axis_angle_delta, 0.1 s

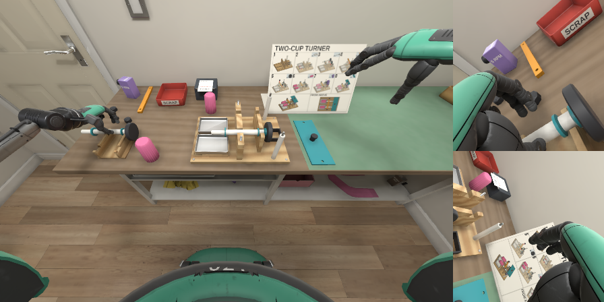R 470 -348 313, 41 -6 -91, 67 69 26, 96, tips 15 -12 123, 21 106 124, 4 106 125, -13 107 122, -28 104 102. L 584 463 77, 26 0 -97, -97 1 -26, 35, tips 15 -23 124, 24 -72 125, 6 -73 125, -10 -40 66, -22 -39 59. Base. Head 0 46. Camera 123 0 495, 62 0 -78, 0 -100 0

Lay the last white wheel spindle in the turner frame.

right position: 0.0 0.0 0.0; thumb: 0.0 0.0 0.0; ring: 0.0 0.0 0.0
left position: 0.0 0.0 -1.7; rotation: 0.00 0.02 1.00 0.5; gripper: 3.1; thumb: 0.0 -0.4 0.0; index: 0.0 0.1 0.0; middle: 0.0 0.2 0.0; ring: 0.0 -0.1 0.0; little: 0.0 0.0 0.0
base: 0.0 0.0 0.0
